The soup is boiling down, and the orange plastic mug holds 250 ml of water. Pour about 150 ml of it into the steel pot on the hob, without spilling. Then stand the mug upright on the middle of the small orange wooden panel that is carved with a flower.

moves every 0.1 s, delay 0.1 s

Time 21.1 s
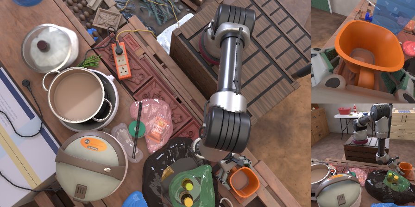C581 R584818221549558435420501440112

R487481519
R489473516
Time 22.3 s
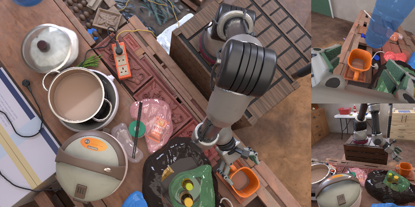C581 R578778230549558435420500440112

hold
R500499501
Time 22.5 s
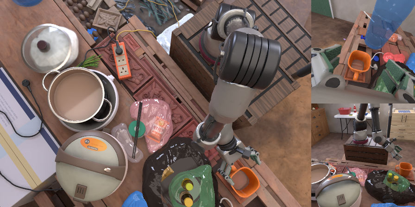C581 R578775230549558435420500440112

hold
hold
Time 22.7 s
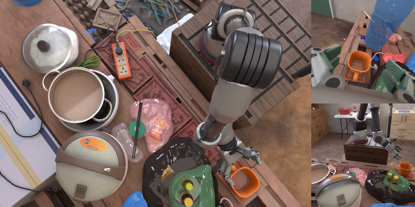C581 R578775229549558435420500440112

hold
hold
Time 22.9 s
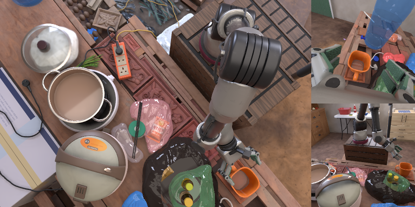C581 R578775230549558435420500440112

hold
hold
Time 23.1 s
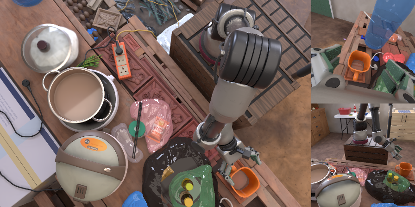C581 R578775230549558435420500440112

hold
hold
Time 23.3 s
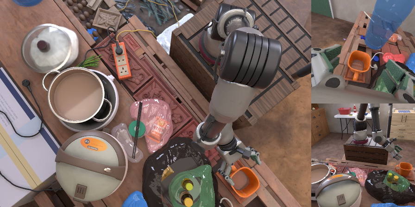C581 R578775230549558435420500440112

hold
hold
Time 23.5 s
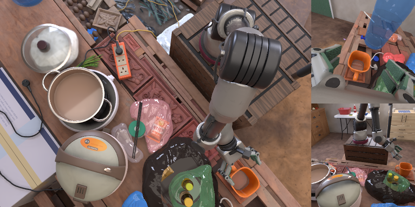C581 R578775230549558435420500440112

hold
hold
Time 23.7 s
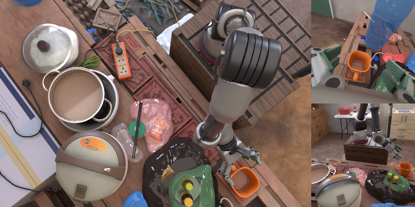C581 R578775230549558435420500440112

hold
hold
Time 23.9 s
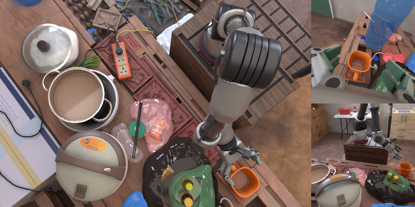C581 R578775230549558435420500440112

done
